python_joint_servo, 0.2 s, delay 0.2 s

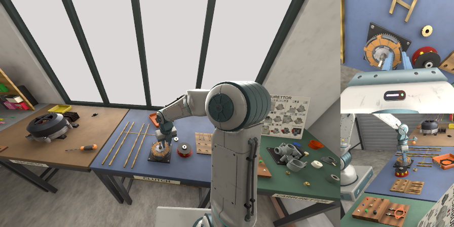R joints -2 20 29 116 -13 48 14, 448 191 57, 0 0 -100, 41 -91 0, 25. Torso joints 392. Base. Camera 11 153 618, 80 3 -60, 4 -100 0
arm.servo_j([-0.029, 0.347, 0.511, 2.016, -0.231, 0.834, 0.244])
arm.gripper.move(0.025)
torso.move(0.392)
base.move(0.000, 0.000, 0.000)

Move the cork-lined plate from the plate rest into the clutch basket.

arm.servo_j([-0.012, 0.309, 0.524, 1.991, -0.201, 0.892, 0.211])
